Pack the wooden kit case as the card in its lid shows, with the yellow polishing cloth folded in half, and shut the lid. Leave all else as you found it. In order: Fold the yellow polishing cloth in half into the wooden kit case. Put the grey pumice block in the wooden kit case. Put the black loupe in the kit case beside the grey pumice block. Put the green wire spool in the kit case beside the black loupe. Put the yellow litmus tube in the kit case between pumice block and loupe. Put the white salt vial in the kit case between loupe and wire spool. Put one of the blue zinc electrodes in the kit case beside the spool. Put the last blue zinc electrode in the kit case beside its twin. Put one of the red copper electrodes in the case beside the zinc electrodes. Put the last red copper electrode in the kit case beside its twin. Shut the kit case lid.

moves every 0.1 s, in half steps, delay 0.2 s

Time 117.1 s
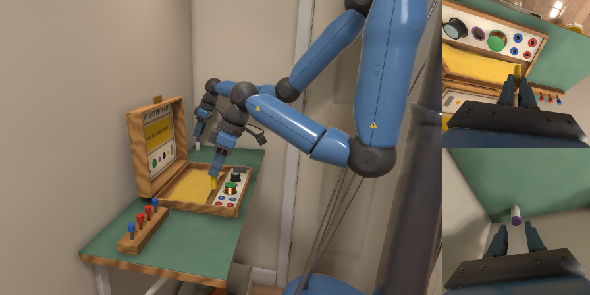C518 R474591565467594508476500403038e564534522 L496583438466594505486500401014e578552392

L542492593500496500500
L542494593502496499500
L542494593502496499500
L537510582
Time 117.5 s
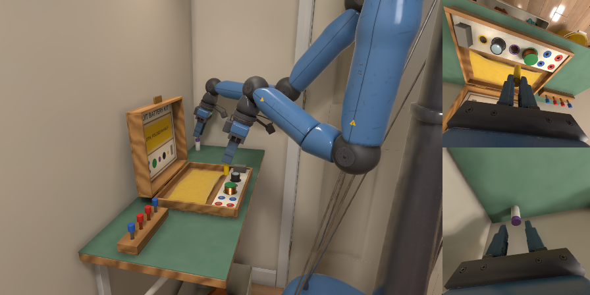C518 R474591565467594508476500403038e564534522 L506581458465594503489499401014e573552397

L530540565502496499500
L519552540
L509542516
L501526502
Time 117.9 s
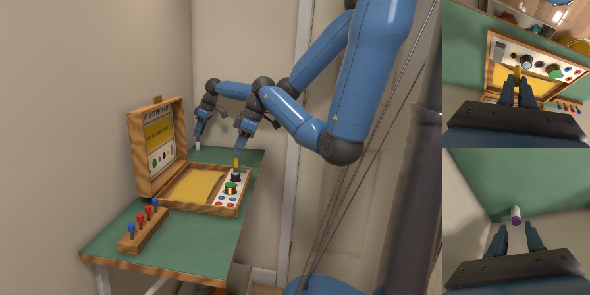C518 R474591565467594508476500403038e564534522 L514584476466594502493500400014e569551406

L499512498500500500500
hold
hold
hold
